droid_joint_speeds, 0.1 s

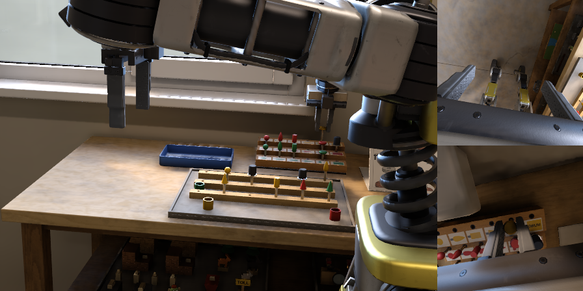R joints 78 105 -121 52 -63 49 -154, 91 -789 99, 2 -20 -98, -100 -7 0, 21. L joints 101 27 -86 104 -78 96 -102, 398 66 314, 0 0 -100, 0 -100 0, 110. Torso joints 460. Base. Camera 148 847 502, 14 -95 -28, -99 -16 4

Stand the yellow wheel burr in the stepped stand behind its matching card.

[-0.11, 0.06, 0.25, 0.04, -0.13, 0.10, 0.04, 0.90, 0.00, 0.00, 0.00, 0.00, 0.00, 0.00, 0.00, 0.00, 0.000, 0.000, 0.000, 0.00]
